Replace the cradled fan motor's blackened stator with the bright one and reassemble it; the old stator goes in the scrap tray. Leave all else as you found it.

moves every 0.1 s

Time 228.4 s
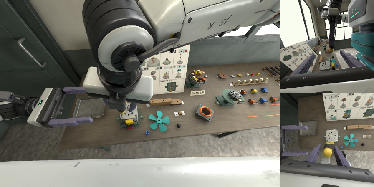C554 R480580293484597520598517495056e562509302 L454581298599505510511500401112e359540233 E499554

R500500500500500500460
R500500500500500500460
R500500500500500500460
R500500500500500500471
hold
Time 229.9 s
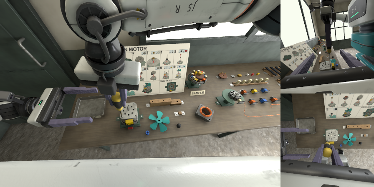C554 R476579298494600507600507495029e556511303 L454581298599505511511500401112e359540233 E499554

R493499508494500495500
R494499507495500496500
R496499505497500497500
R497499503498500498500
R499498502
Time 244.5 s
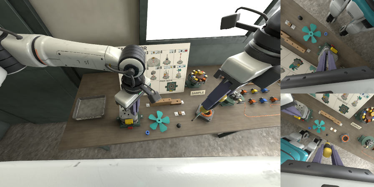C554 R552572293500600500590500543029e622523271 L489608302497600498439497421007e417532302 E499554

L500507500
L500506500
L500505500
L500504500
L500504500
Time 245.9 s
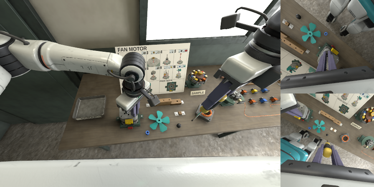C554 R552572293500600500590500543029e622523271 L490612302497600498439497421007e417535302 E499554

L500505500
L500505500
L500505500
L500504500
L500503499
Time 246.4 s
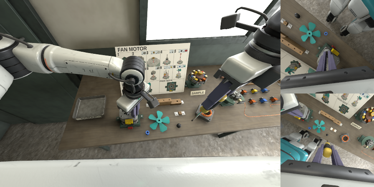C554 R552572293500600500590500543029e622523271 L489615302497600498439497421007e417537302 E499554

hold
L500500500
hold
L500500500499500500500
hold
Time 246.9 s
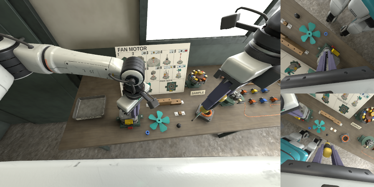C554 R552572293500600500590500543029e622523271 L490616302497600498439497421007e417537302 E499554

hold
L500500500500500500516
hold
hold
hold
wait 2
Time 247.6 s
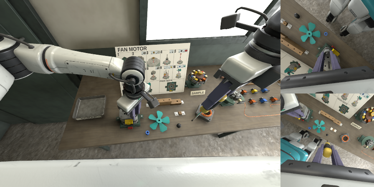C554 R552572293500600500590500543029e622523271 L490616302497600497439496421023e417537302 E499554

L500487501502500498508
L500474501503501497524
L498468502502506498500
L495470504500513500517
L492480506499519500500
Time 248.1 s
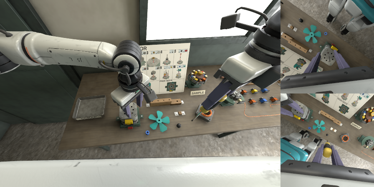C554 R552572293500600500590500543029e622523271 L489605303500600500434500425058e414530301 E499554

L491492507500523500516
L490498507500525500500
L490498507500525500516
L491498507500525500500
L491499507500524501507e492496497
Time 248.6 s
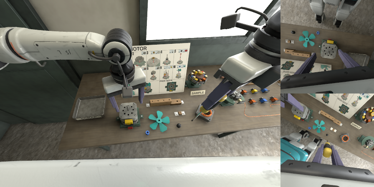C554 R552572293500600500590500543029e622523271 L483600307501600500406500466097e408530299 E499554

L492499506500519501500e495497498
L495499504500513500500e495498498
L497500502500507500500e497501499
hold
hold
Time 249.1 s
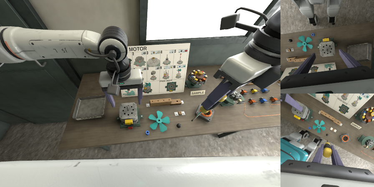C554 R552573293500600500590500543029e622523271 L481600309500600500401500487104e406530299 E499554

hold
hold
L500511500500500500497
L500523500500501500496
L500533500500502500500
L500537500500502500500
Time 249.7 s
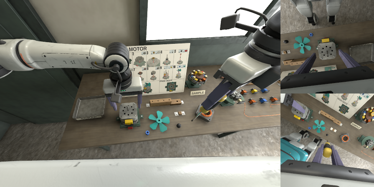C554 R552573293500600500590500543029e622523271 L481611309500600499401500489100e407535299 E499554

L500534500
L500528500
L500521500
L500515500
L500508500
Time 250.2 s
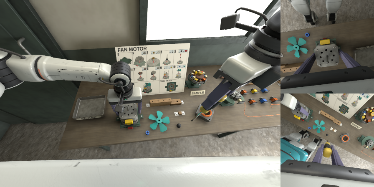C554 R552573293500600500590500543029e622523271 L481623309500600499401500489100e408542299 E499554

hold
hold
L500499500500500500476
hold
L500500500
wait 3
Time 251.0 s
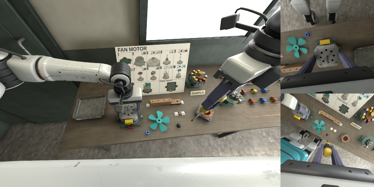C554 R552573293500600500590500543029e622523271 L481624309500600500401500489087e408543299 E499554

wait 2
L500497500
L500493500
L500490500
L500491500
L500490501
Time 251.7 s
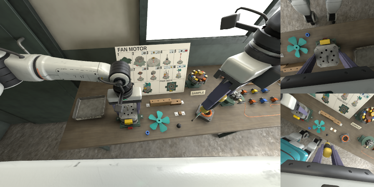C554 R552573292500600499590500543029e622523270 L481623308500600499401500490087e408542299 E499554

hold
L500492501501500500500
L502494501
hold
hold
